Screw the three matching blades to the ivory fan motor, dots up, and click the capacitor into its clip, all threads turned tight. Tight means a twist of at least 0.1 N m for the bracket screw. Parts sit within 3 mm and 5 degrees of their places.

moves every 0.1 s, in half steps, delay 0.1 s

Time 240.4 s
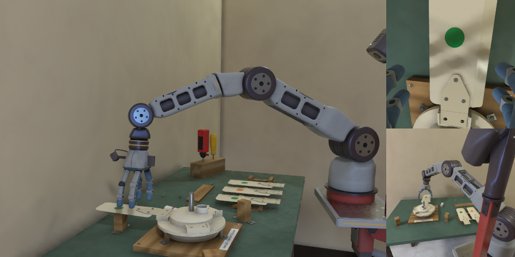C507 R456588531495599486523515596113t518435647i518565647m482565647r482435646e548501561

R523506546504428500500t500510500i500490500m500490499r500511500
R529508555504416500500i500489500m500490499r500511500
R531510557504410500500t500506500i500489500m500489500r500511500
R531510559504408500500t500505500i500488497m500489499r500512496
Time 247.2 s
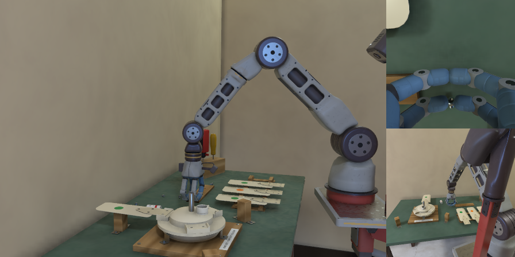C507 R499607588500600500469500405000t518492630i518505630m482511630r482489630e564475586

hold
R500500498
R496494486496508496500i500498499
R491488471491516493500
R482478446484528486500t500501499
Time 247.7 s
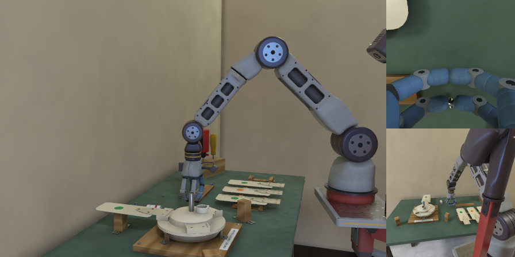C507 R499606587501600499467499406000t518492630i518505630m482511630r482489630e564476585

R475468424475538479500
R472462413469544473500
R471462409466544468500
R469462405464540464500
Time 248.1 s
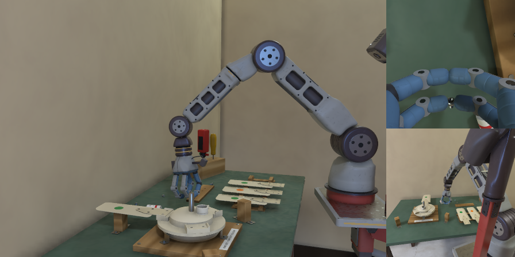C507 R494600572512597481443491418000t518492630i518505630m482511630r482489630e560480583

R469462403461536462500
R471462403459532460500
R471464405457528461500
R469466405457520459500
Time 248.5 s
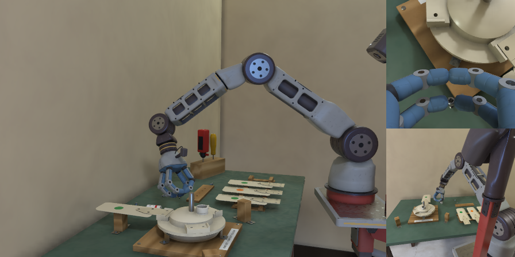C507 R488591550528582451421491439000t518492630i518505630m482511630r482489630e551491582

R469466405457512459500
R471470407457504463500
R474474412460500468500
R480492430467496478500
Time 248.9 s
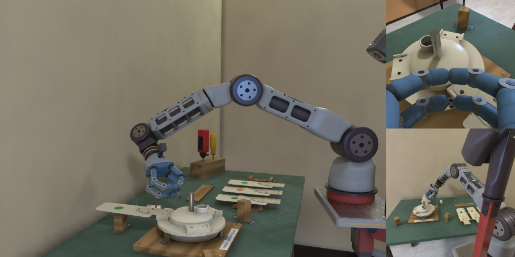C507 R482582529542553427414499449000t518492630i518505630m482511630r482489630e541509579

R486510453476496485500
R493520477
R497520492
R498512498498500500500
